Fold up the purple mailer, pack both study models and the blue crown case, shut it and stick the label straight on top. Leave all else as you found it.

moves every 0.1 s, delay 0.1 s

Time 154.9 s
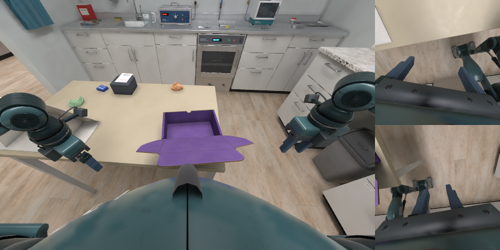C549 R582591302500600499600500500040e633540248 L416599297498600499589501453105e365539244 E500549

R500497500e500495500 L500496499e500495500
R500489500e500487500 L500489499e500488500
R500481500e500480500 L500482500e500481500
R500478500e500478500 L500478500e500478501
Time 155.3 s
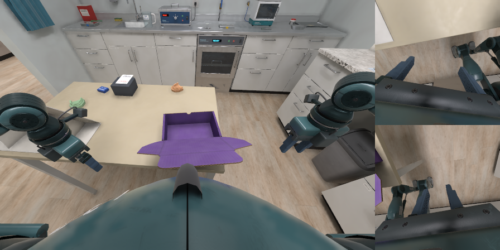C549 R582591302500600499600500500040e633541248 L416599296498600499588501453105e365540244 E500549

R500478500e500478500 L500478500e500477501
R500483500e500481500 L500483500e500481501
R500491500e500489500 L500491500e500490501
L500497500
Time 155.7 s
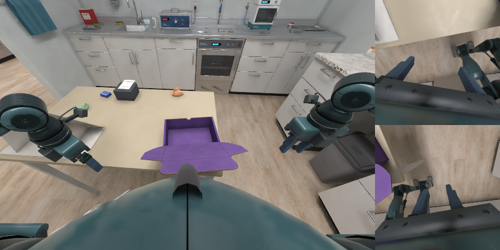C549 R582591302500600499600500500040e633540248 L416600297498600499589501453105e365539244 E500549

hold
hold
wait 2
B501504495
B503511486
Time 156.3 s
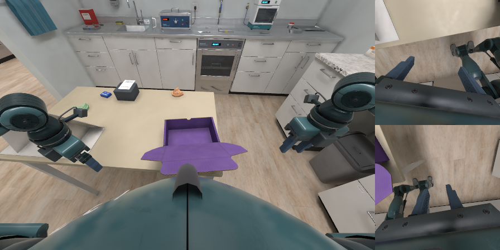C549 R582591302500600499600500500040e633540248 L416599296498600499588501453105e365539244 E500549

B506518476
B508524469
B509528463
B510531459
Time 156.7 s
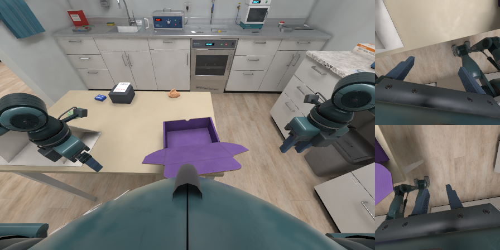C549 R582591302500600499600500500040e633540248 L416599296498600499589501453105e365539244 E500549

B510532457
B510532458
B510531460
B509527464
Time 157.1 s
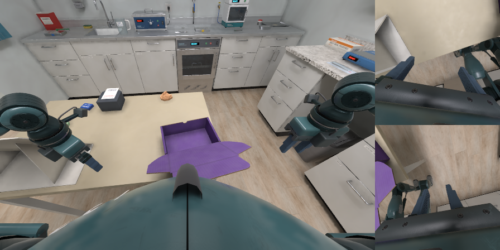C549 R582591302500600499600500500040e633540248 L416599296498600499589501453105e365539244 E500549

B507522471
B505516478
B503510486
hold
